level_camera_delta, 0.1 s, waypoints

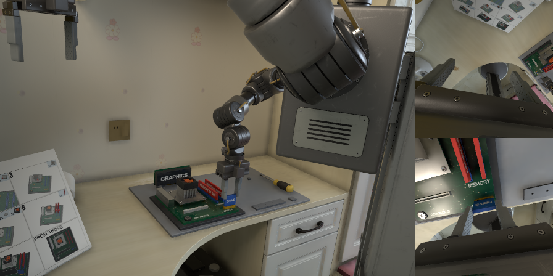R 117 509 1101, 0 100 1, 85 0 53, 45. L -300 44 661, 0 100 0, 41 0 91, 110. Base. Camera 1351, 2 27 96, 100 -7 0

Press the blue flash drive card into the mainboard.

R500500500499500500510 L500500500 B500500500
